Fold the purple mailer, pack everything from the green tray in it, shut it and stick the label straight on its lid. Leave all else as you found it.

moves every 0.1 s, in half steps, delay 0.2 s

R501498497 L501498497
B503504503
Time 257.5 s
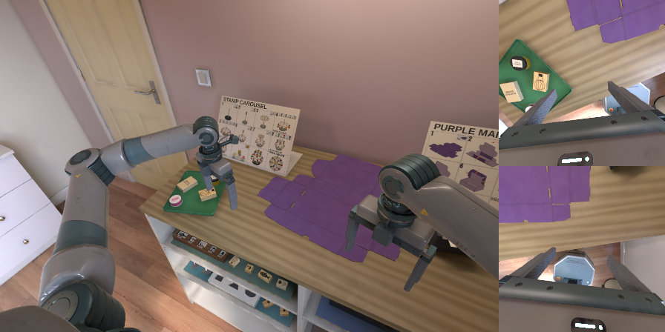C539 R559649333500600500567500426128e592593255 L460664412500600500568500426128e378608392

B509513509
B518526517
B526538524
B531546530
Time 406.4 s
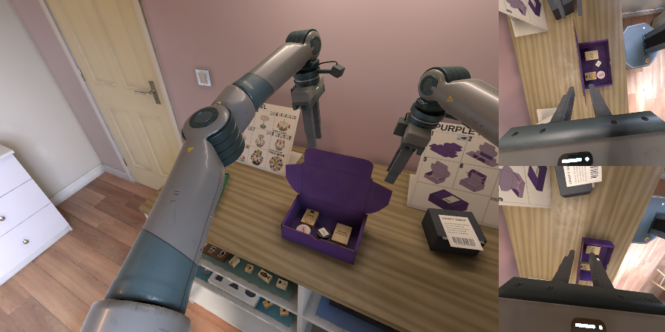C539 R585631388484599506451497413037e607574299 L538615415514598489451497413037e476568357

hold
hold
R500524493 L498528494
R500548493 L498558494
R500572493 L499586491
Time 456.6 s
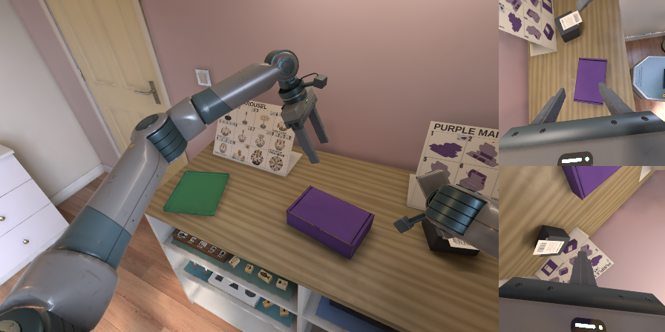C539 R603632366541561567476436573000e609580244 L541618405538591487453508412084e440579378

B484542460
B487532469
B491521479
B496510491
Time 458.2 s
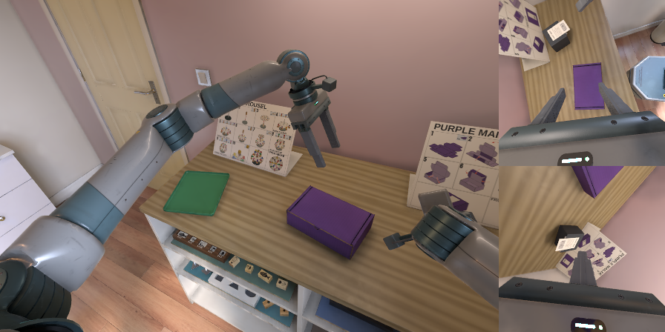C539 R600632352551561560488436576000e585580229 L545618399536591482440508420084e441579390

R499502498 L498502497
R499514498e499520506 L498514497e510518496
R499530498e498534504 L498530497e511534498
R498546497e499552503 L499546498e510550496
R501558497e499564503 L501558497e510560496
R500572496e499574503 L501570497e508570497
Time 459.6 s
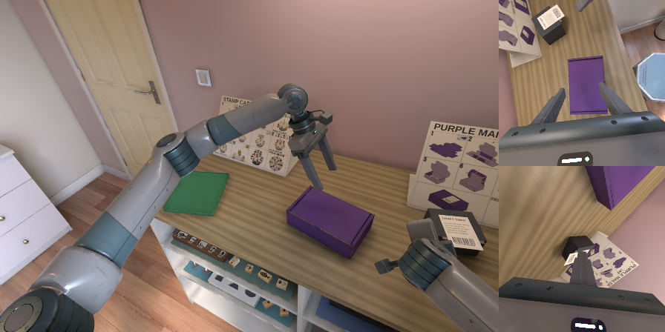C539 R600654352551561560488436576000e585603229 L545639399536591482440508420084e441601391

R498560497e499566503 L500560496e510566496
R498554497e499562503 L498554497e510562496
R500544496e499554503 L499544498e511554495
R501528497 L499528498
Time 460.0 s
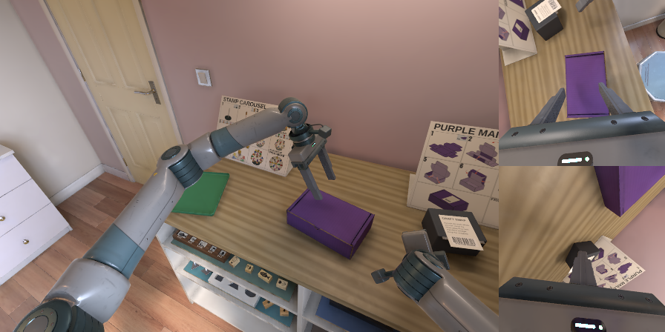C539 R600664352551561560488436576000e585612229 L545649399536591482440508420084e441611391

hold
hold
hold
hold
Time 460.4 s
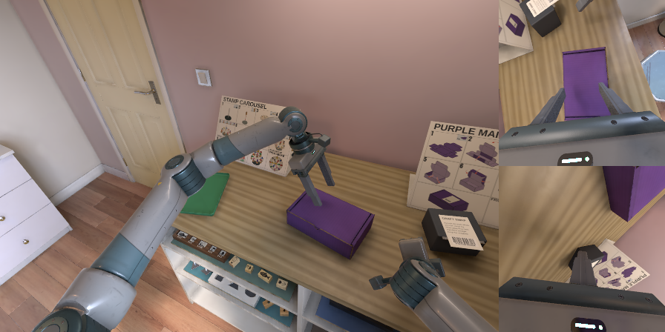C539 R600670352551561560488436576000e585619229 L545656399536591482440508420084e441617390

hold
R531484490508500512500 L481514515500504504500
R564466478512502523510 L463526531501508509500
R595450470519504533509 L446538546502512511500
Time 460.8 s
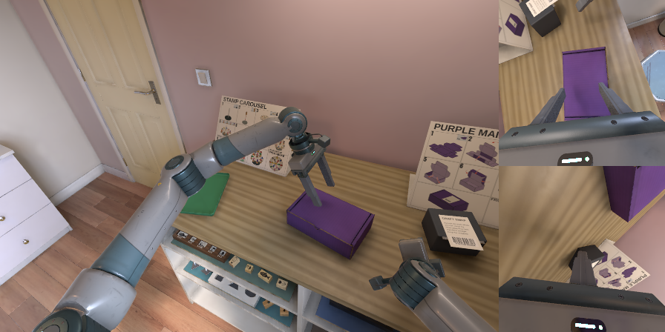C539 R600671352551561560488436576000e585619229 L545656399536591482440508420084e441617390

R606444466520504539512 L445538547502512511500
R610446468524504542500e513500442 L458530534501510509500
R608456472524504542512 L474516519
R591500487519502530500
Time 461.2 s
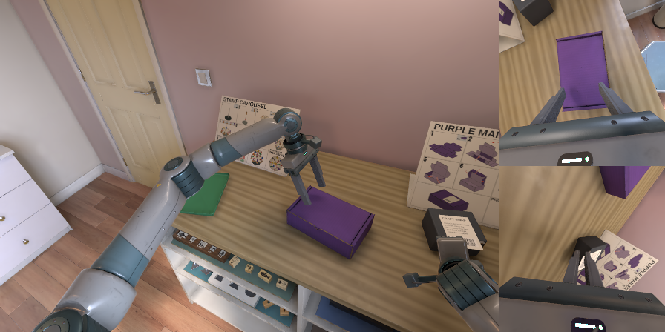C539 R614664348541564565501429570016e587619220 L538662406530593480435505424084e440619391

R568542502513502520500
R539554509
R519538507
R507514503
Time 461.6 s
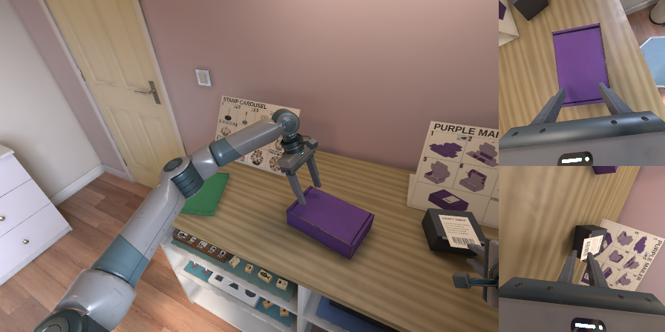C539 R628665347531564570514424563025e588621215 L536663408528594480434504425084e439620391

hold
hold
hold
hold
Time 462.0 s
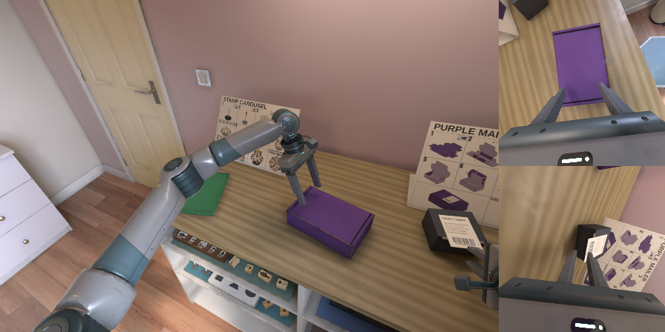C539 R629668347531564571515424563025e588625217 L536663408528594480434504425084e439620391

hold
hold
R496496498 L497498499
hold
R497498499
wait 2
R504510526
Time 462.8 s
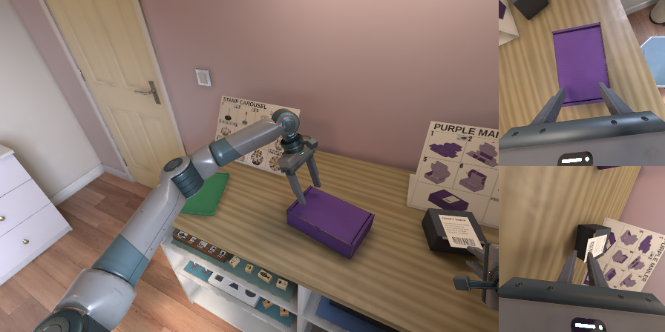C539 R629668348531564570515424563025e588625217 L536663408528594480434504425084e439620391

R513520554
R517522572
R515516571
R510508548
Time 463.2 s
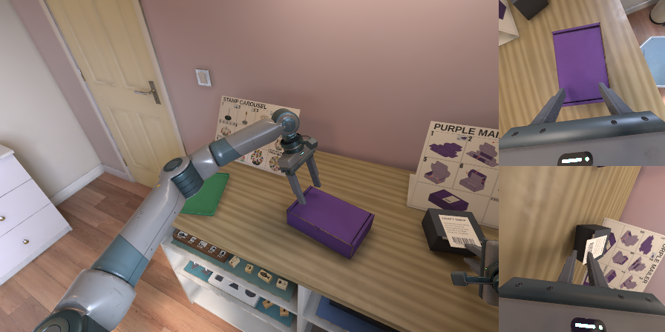C539 R630670352531564571515424563025e587625220 L535663408528594480434504425084e439620391

R504498526
R503486508
R500476500502500499488
R499472498
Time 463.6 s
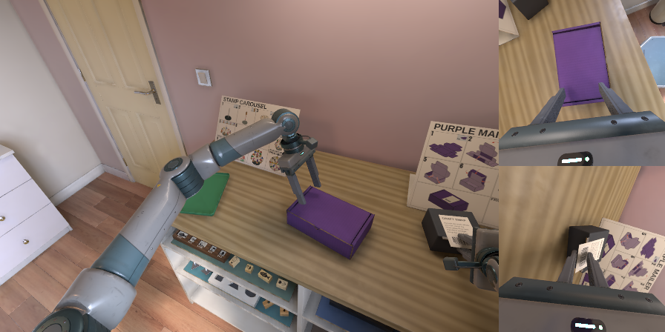C539 R632672360531564570515424563025e584627231 L535663408528594480434504425084e439620391

R499472498
R499478498
hold
hold
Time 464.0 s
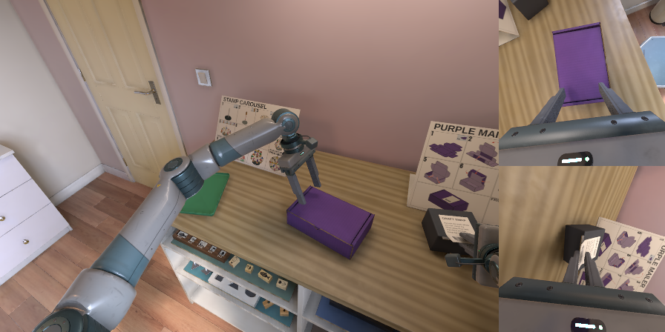C539 R632669360531564571515423562013e584626231 L535663408528594480434504425084e439620391

R498496497500500500487
hold
hold
hold
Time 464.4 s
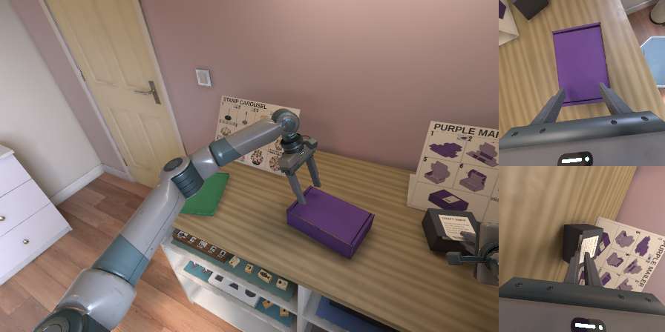C539 R632667360531564571515423563000e584625232 L535663408528594480434504425084e439620391

hold
hold
R498494501
R500476512
R504454521
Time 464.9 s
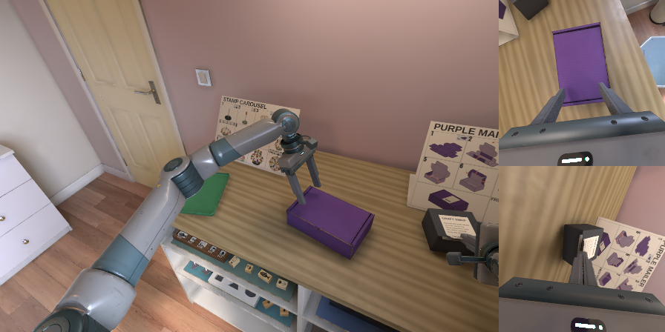C539 R632667360531564571515423563000e584625231 L535663408528594480434504425084e439620391

R507428533
R507408533
R504386526
R495374515500502500500
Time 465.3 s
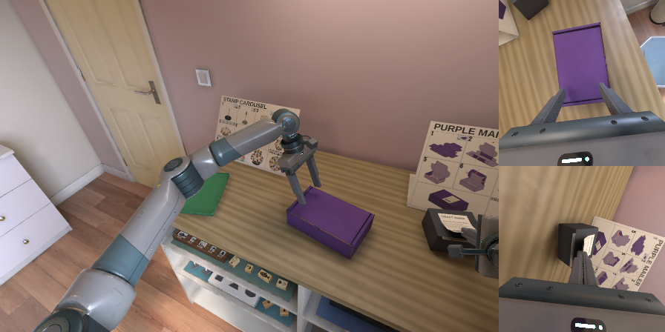C539 R633662363531564571515423563000e583623235 L536663408528594480434504425084e439620391

R460400516500508500500
R420436523500514500500e484444515
R387472532499518498500e483450514
R373488536501520497500
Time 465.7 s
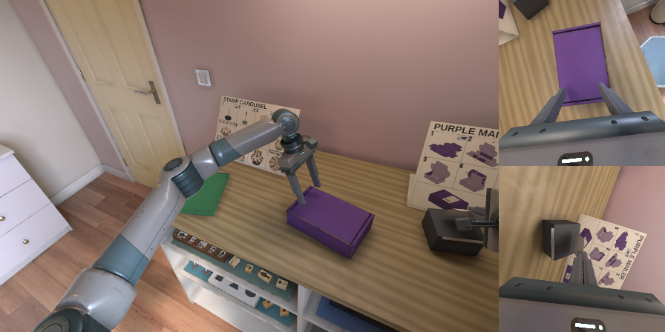C539 R633647367531564570515424563000e579614241 L535663408528594480434504425084e439620391

R369494536500520500500
R368496535500522500500
R368496535501522502500
R368496535500522500500
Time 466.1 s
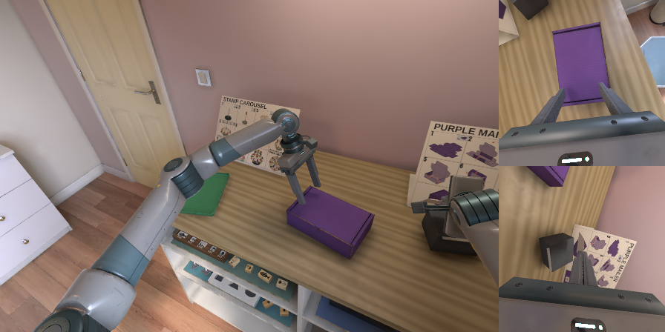C539 R617642372538564567520423561000e577606243 L535663408528594480434504425084e439620391

R366496536500522500500
R366496536500522500500
R366496536500522500500e432478584
R366496536500520500500e426478585
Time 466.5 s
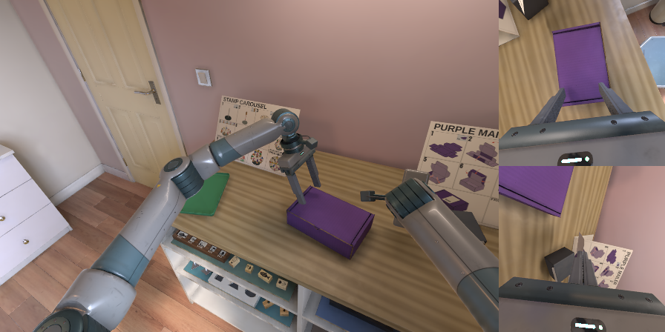C539 R597641378545564562527424558000e571601251 L535663408528594480434504425084e439620391

R368494535500520500500e418480588
R368494535500522500500e411486588
R368496535500522500500e403490590
R371500535500522500500e398498589
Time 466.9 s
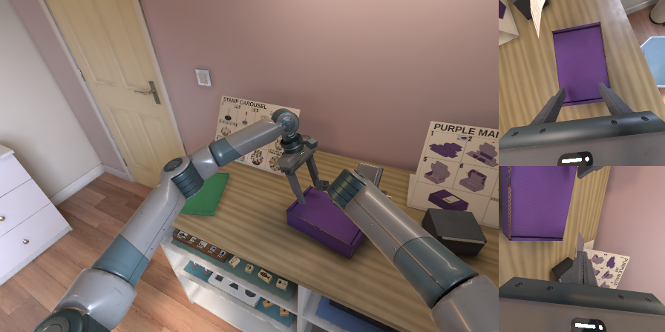C539 R574641384553564556534423554000e560597264 L535663408528594480434504425084e439620391

R382518530500518500500e407512581
R401538523500516500500e424534567
R435538513
R465526505
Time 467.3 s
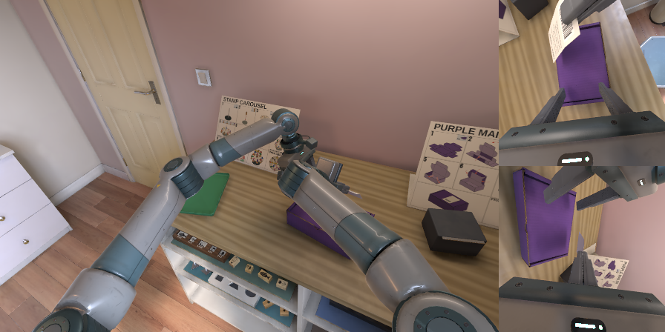C539 R554641390559564550540424550000e545596277 L535663408528594480434504425084e439620391

hold
hold
hold
hold
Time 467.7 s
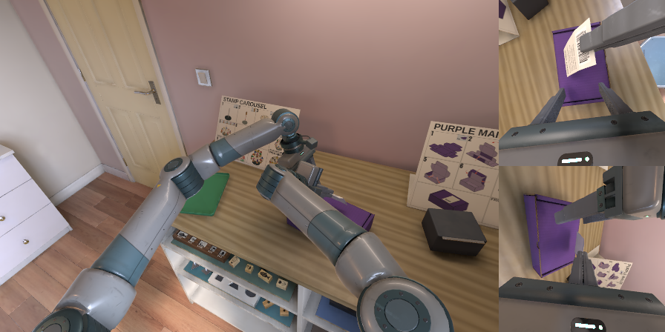C539 R546646392561564547543424548000e540599282 L535663408528594480434504425084e439620391

R497522495e508532502 L498518497
R495544492e515558505 L498534497
R496560490e519580507 L498536497
R497562492e516582506 L499524498
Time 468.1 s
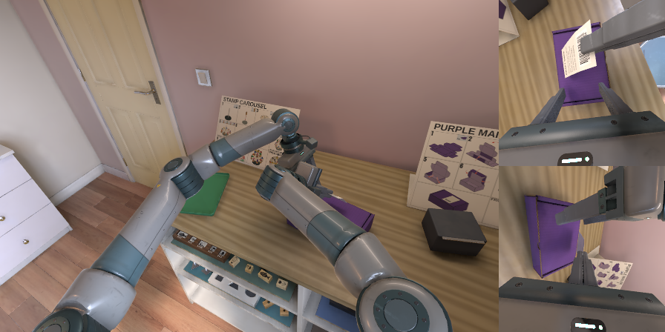C539 R546647392561564547543424548000e540600283 L535663408528594480434504425084e439620391

R495558492e512570504 L499522498
R491556487502500499500e511562502 L500526496
R488554484e510560501 L500534496
R488554484e511564498 L501536497
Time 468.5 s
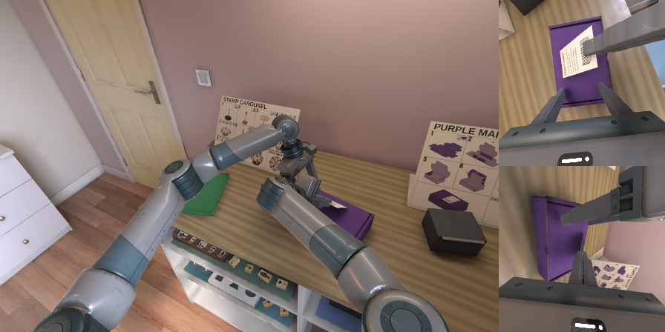C539 R545657391561564547543424549000e543611283 L535669408528594480434504425084e438623392

R490552485e507566500 L499528498
R494546490e504558500
R497534495 L499528498
R499518498500500500514
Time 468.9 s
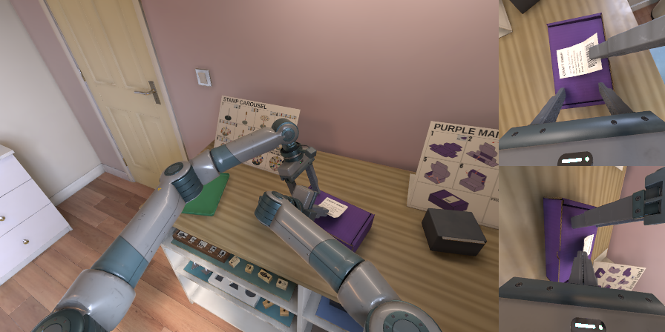C539 R543664389561563548542423548000e544620283 L535671408528594479434504425083e438624392

hold
hold
hold
R497500495
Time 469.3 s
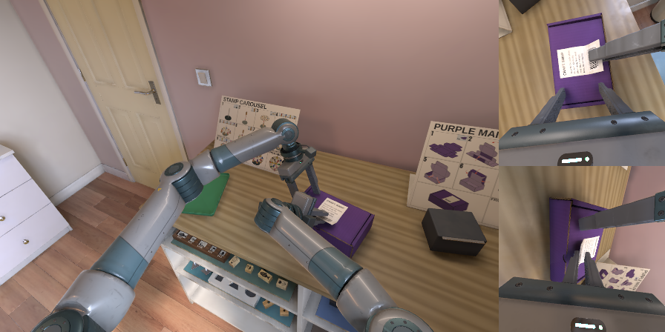C539 R543669389561563548542423548014e545625283 L535671408528594479434503425084e439625392

R477492472e508520495
R460480452e512536490 Le500518500
R479470475499498503500e510532494 Le499508503
R517462515502496503493e502512499
